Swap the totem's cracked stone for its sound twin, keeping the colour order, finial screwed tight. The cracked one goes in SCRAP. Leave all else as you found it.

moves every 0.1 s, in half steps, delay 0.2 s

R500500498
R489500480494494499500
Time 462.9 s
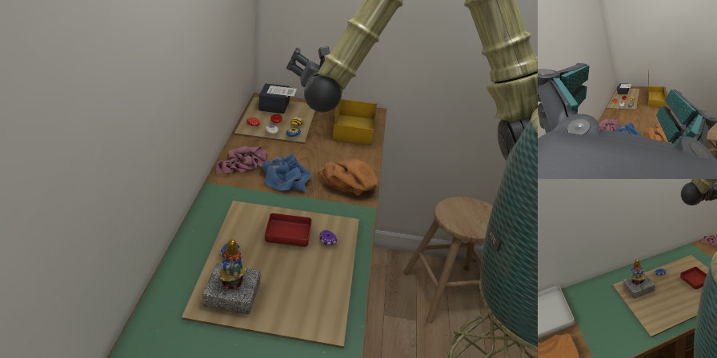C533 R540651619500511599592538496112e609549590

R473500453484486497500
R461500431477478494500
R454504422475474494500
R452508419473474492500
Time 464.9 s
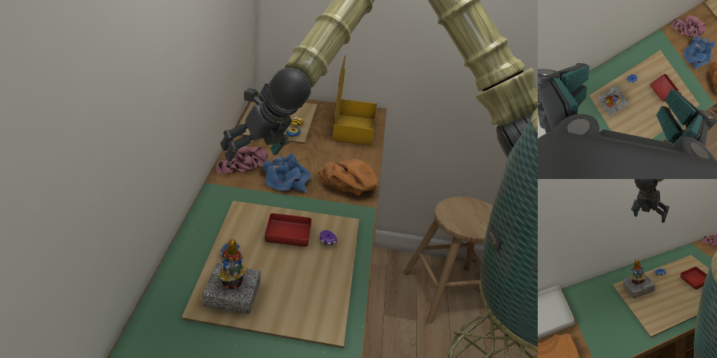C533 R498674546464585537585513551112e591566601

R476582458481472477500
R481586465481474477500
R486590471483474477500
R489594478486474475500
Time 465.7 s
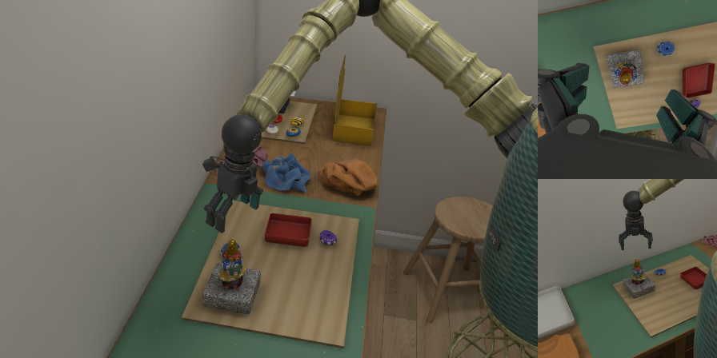C533 R489713529494600503560501580112e565596605

hold
hold
hold
R500500500
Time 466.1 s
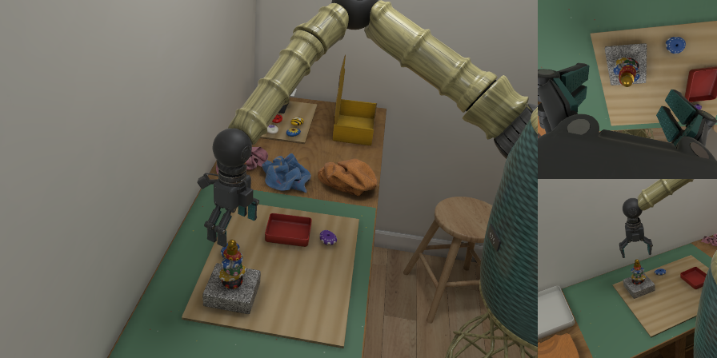C533 R490721528500600500554500584112e561605606

hold
hold
hold
hold
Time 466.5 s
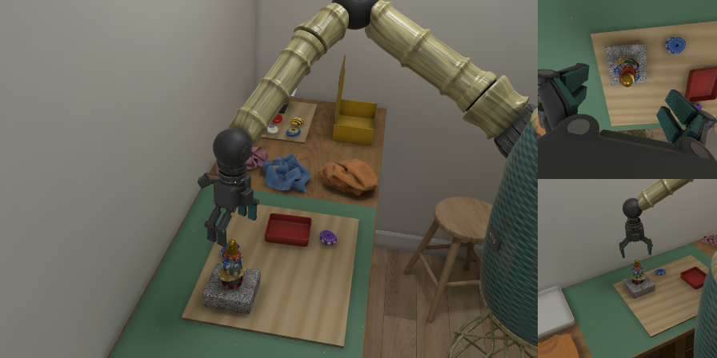C533 R489721529500600500554500584112e561605606

R500504500500500500460
R500530500500500500460
R498556500500500500460
R498560500500500500460
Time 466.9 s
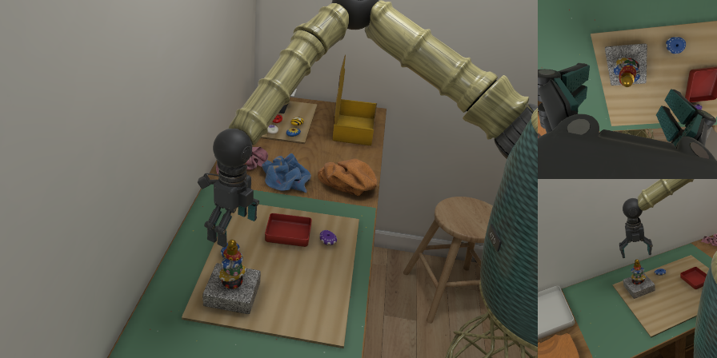C533 R489722529500600500554500584106e561605606

R500546498500500500472
R502524498
hold
hold
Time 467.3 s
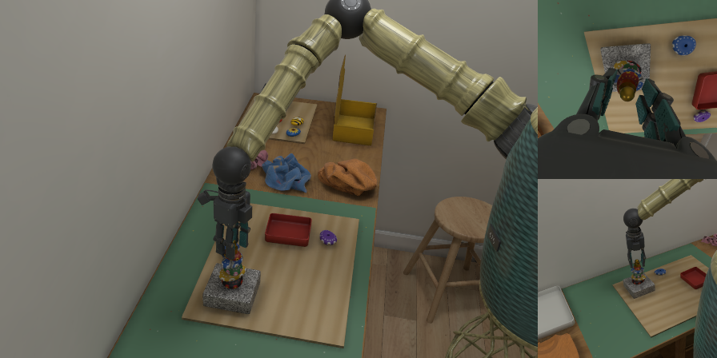C533 R489733529500600500554499584044e557610604

hold
R500500500500500500471
hold
hold
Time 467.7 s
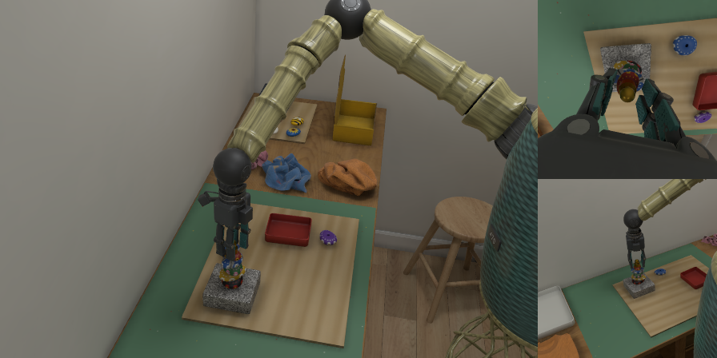C533 R489733529500600500554500584040e557611604

hold
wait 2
R500500498500454500500
R500500498500410500500
R500500498500398500500
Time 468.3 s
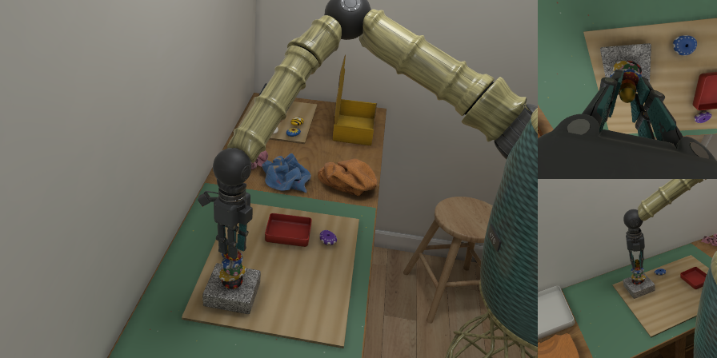C533 R489733529500600500554500584025e557611604

R500500498500398500500
R500500498500400500500
R500500498500398500500
R500500498500400500500
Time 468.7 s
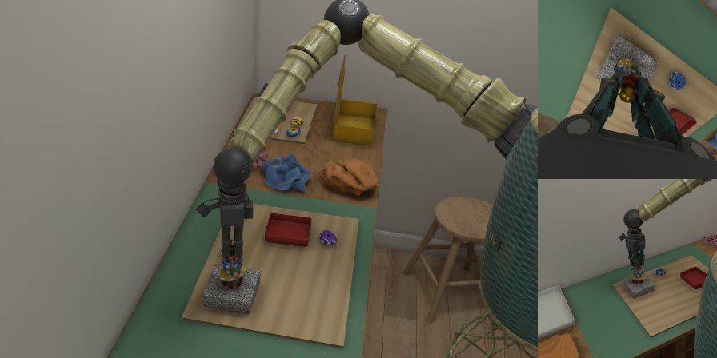C533 R489733529500600500485500599025e557616608

R500500498500400500500
R500500498500400500500
R501498496500400500500
R501498496500398500500
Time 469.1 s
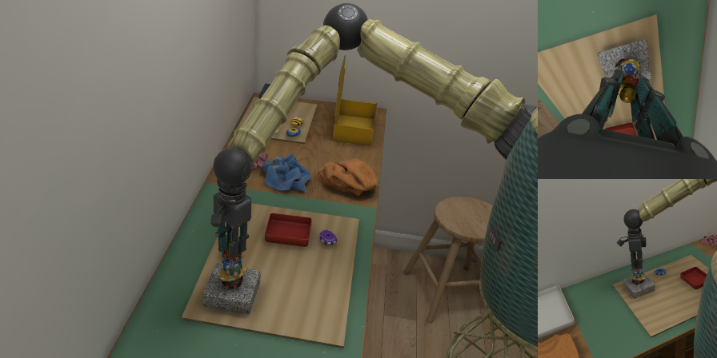C533 R489733529500600500420500560025e557621612

R501498496500400500500
R501498496500400500500e500522510
R501498496500398500500
R503498496500398498500
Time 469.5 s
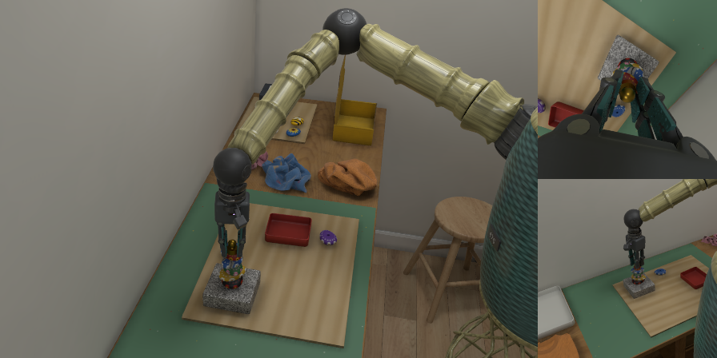C533 R489733529500600500400500498025e558625614

R503498496500400498500
R503498496500402500500
R503498496500400500500
R502498498500398500500
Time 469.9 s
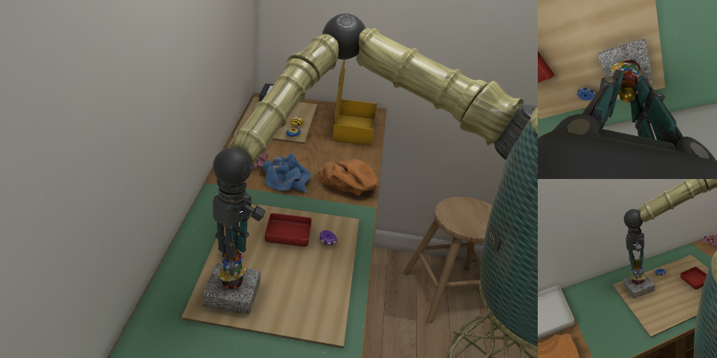C533 R489733529500600500430500428025e558629616

R503498496502400500500
R503498496502400500500
R503498496500400500500
R502498498500406500500
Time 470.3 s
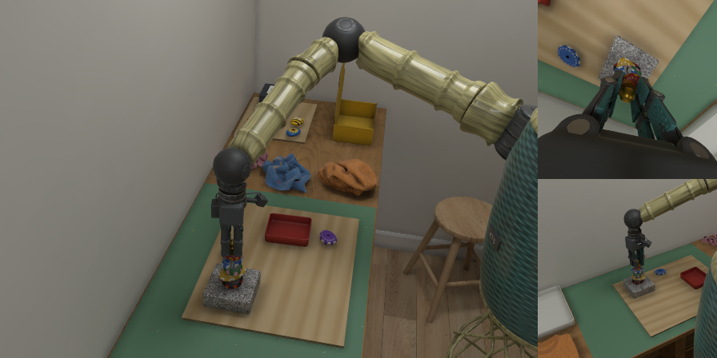C533 R489733529500600500509500400025e558631617

R502498498500442500500e499514504
R502498498500480500500
hold
hold
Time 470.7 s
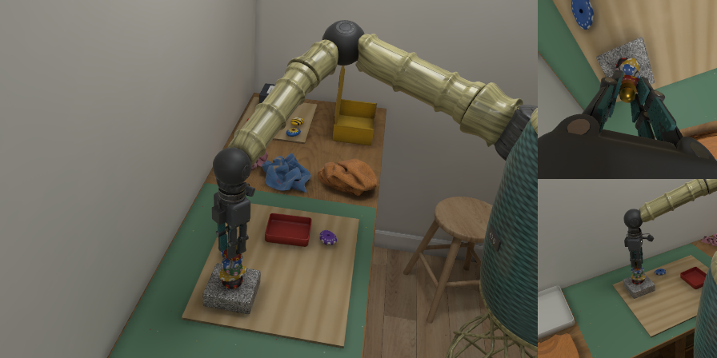C533 R489733529500600500564500423025e558634618

R500498498500502500513
hold
hold
hold
hold
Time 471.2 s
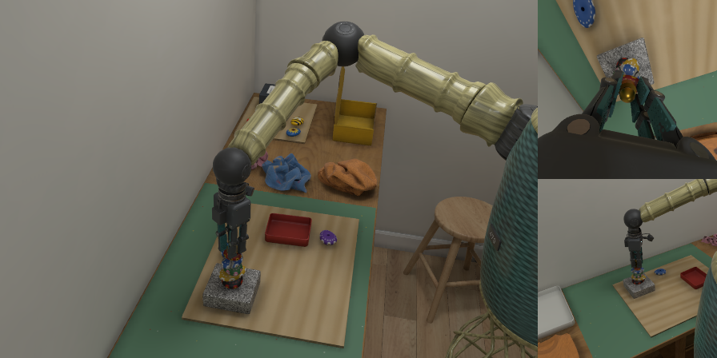C533 R489733529500600500567500426025e558634618

R502500498
R502500498500506500500
R500500500500544500500
R500500500500582500500
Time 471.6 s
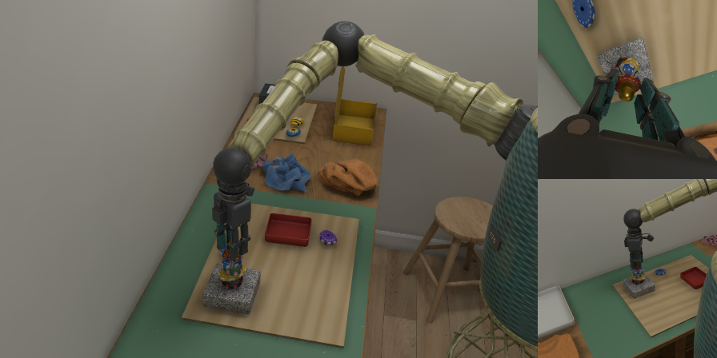C533 R489733528500600500566500425038e558634618

R500498498500598500500
R500498498500604500500
R500500500500604500500
R500500500500604500500
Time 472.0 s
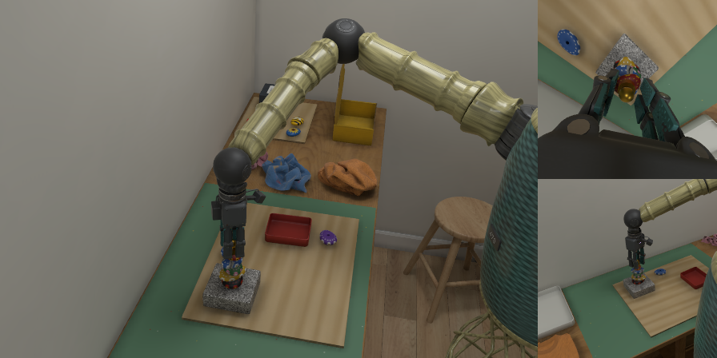C533 R489733528500600500512500401038e558632617

R500498498500602500500
R502500498500602500500e499490494
R500498500500604500500
R500498500500604500500
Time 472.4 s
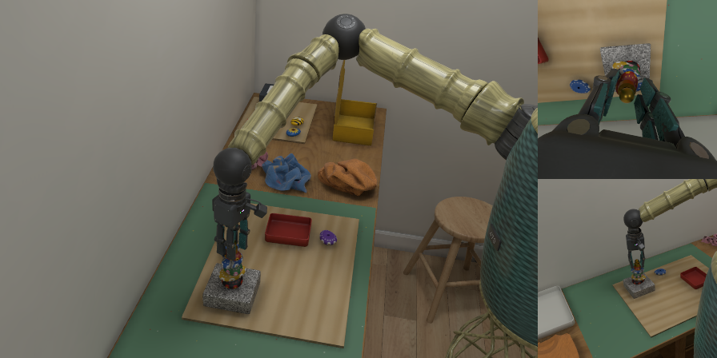C533 R489733528500600500438500422038e558629616

R500498500500602500500
R500500498500602500500
R500500498500602500500
R500500498500602500500e498456475
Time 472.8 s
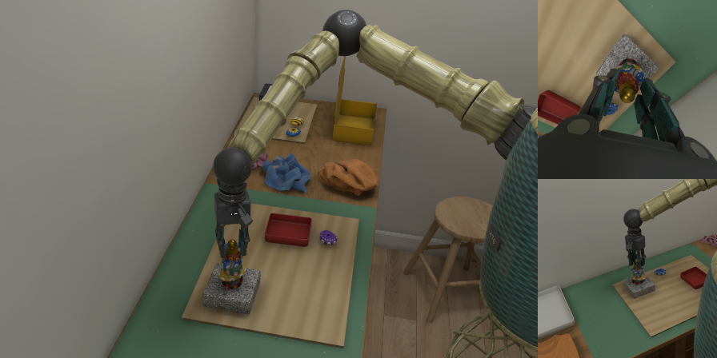C533 R489733529500600500401500489038e558625614

R500498500500602500500
R500496500500602500500e499466480
R502500500500602500500
R500500500500602500500
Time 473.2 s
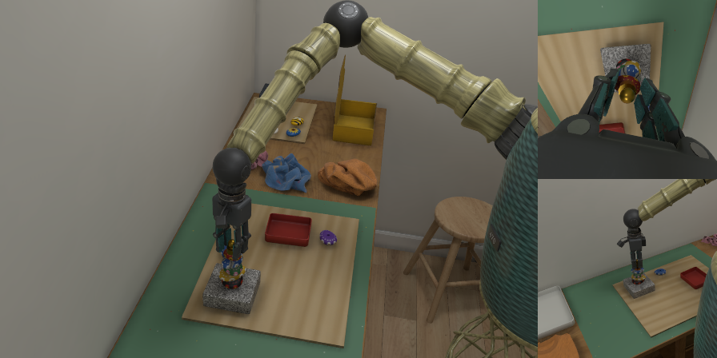C533 R489733528500600500422500563038e557618610

R500500498500602500500
R500498498500604502500
R502498500500604500500
R500498500500602500500
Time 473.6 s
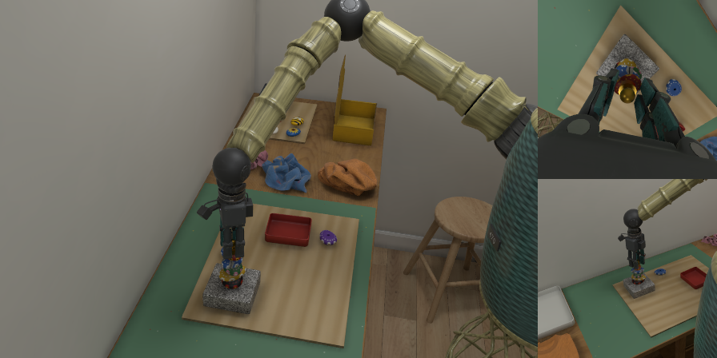C533 R489733528500600500479500598038e557612605

R500500500500602500500
R500498500500606500500
R500498498500608500500
R500498498500606500500e499458453
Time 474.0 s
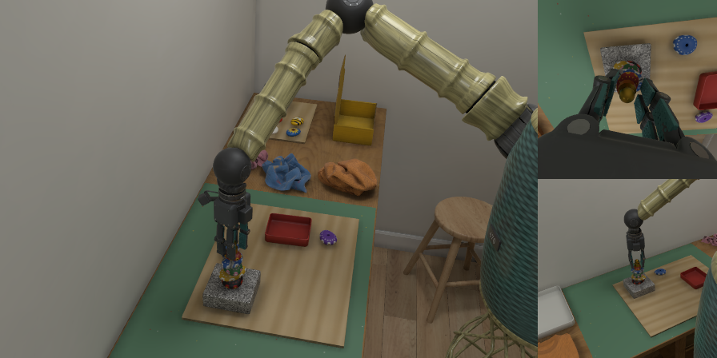C533 R489733529500600500555500584038e557606600

R500498500500602500500
R500498500500566500500
R500498498500524500500
R500500500
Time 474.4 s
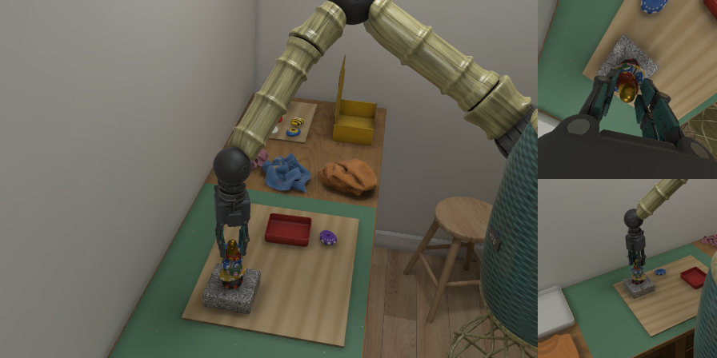C533 R489733528500600500599500512038e557597591

hold
R500500500500500500477
hold
hold
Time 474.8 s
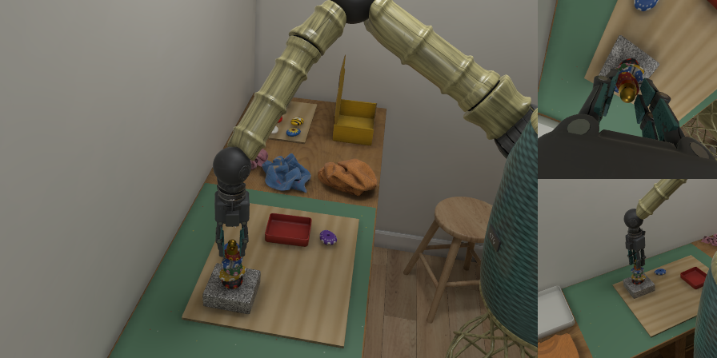C533 R489733529500600500600500507038e557596589

hold
R500500498500494500500
R500500498500458500500
R500500498500416500500
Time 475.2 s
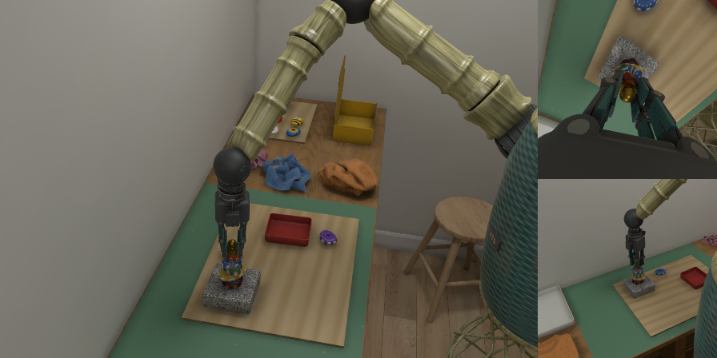C533 R489733529500600500600500508025e557596589

R500500498500396500500
R500500498500392500500
R500500498500394500500
R500500498500396500500
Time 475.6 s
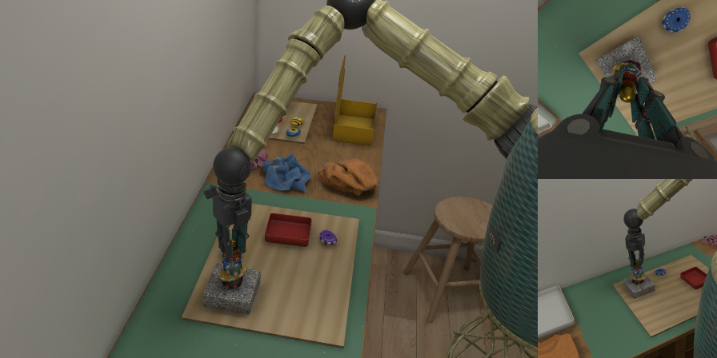C533 R489733529500600500576500564024e557601596

R500500498500396500500
R500500498500396500500
R500500498500398500500
R500500498500398500500
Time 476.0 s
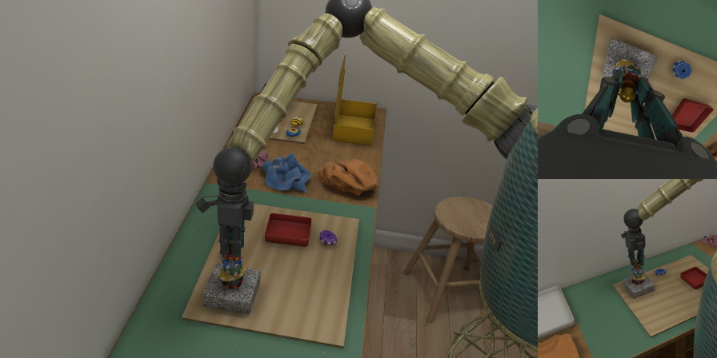C533 R489733529500600500507500600024e557609603

R500500498500396500500
R500498498500398500500
R500498498500398500500
R500498498500396500500
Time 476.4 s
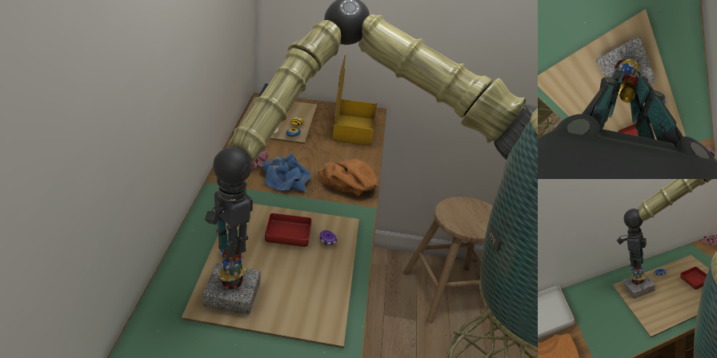C533 R489733529500600500434500575024e557616608

R500498498500396500500
R500498498500396500500
R500498498500398500500
R500498498500396500500
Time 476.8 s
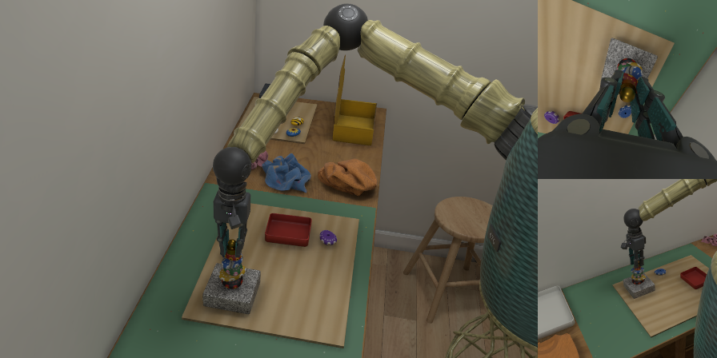C533 R489733529500600500400500507024e558621612

R500498498500398500500
R500498498500398500500
R500500498500398500500
R500500498500396500500
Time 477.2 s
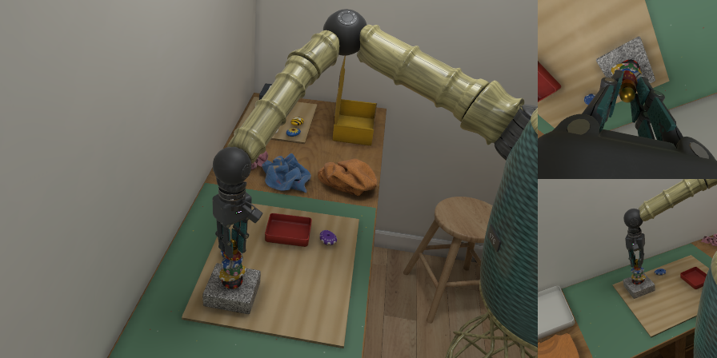C533 R489733529500600500425500434024e558625614

R500500498500398500500
R500500498500398500500
R500500498500396500500
R500500498500398500500
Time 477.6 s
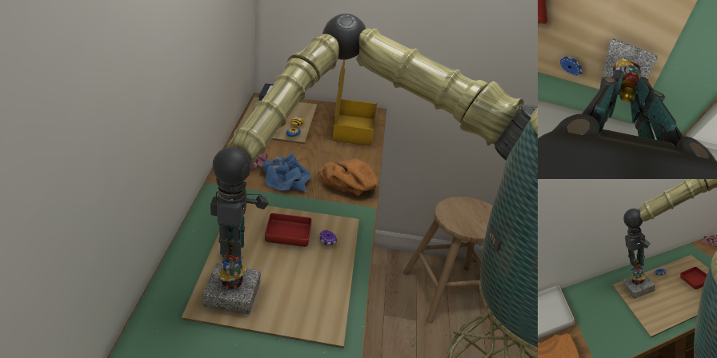C533 R489733529500600500494500400024e558628616

R500500498500400502500
R500500498500432502500
R500500498500474500500
hold
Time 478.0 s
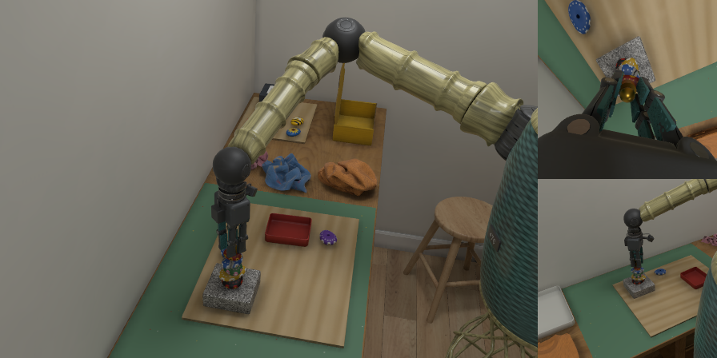C533 R489733529500600500563500422024e558631617

hold
R500500498500500500513
hold
hold
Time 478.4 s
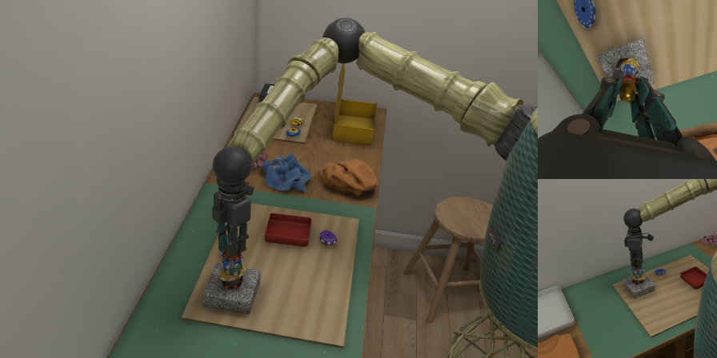C533 R489733529500600500567500426025e558632617

hold
R502500498500518500500
R502498498500558500500
R500498500500588500500
